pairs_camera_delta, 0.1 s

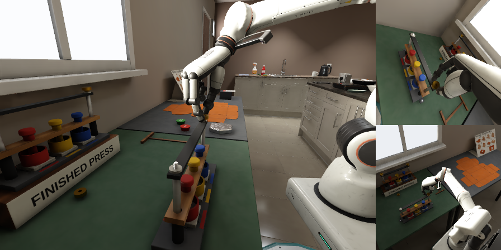R 46 -34 543, 0 95 33, -90 14 -41, 0, tips 5 53 176, 39 83 177, 9 63 99, -14 59 88, -31 58 80. Base. Camera 337, 0 -95 -33

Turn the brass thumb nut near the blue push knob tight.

position x=+0 y=+0 z=+0 thumb thumb_x=+9 thumb_y=+3 thumb_z=-1 index index_x=-6 index_y=-4 index_z=-2 middle middle_x=+0 middle_y=+0 middle_z=-1 ring ring_x=+0 ring_y=+0 ring_z=+0 little little_x=+0 little_y=+0 little_z=+0 | base forward=+0 left=+0 turn_left=+0.0
